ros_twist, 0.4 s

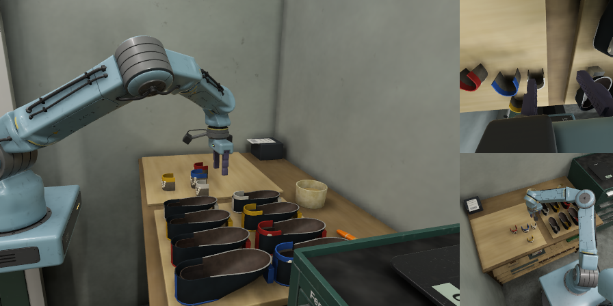R 599 77 107, 0 -2 -100, 11 -99 1, 59. Camera 357 -820 416, 29 92 -28, 96 -29 3

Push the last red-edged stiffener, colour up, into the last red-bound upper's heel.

twist: {linear: {x: -0.023, y: 0.266, z: 0.001}, angular: {x: 0.01, y: -0.01, z: 0.07}}
gripper: {position: 0.059}
